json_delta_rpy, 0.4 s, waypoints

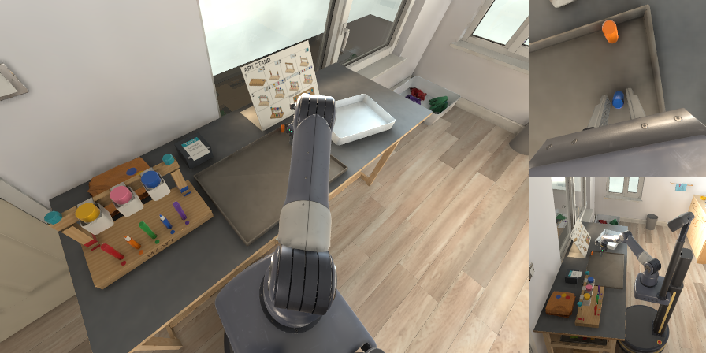R 594 -404 28, 17 3 -98, 17 -99 0, 32. Base. Camera 5 114 784, 51 -31 -80, -52 -86 0

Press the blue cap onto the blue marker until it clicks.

{"arm": {"position": {"x": 0.0, "y": 0.0, "z": 0.6}, "rotation": {"roll": 0.0, "pitch": 0.3, "yaw": 0.0}, "grip": 0.08}, "base": {"forward": 0.1, "left": -0.1, "turn_left": 0.0}}
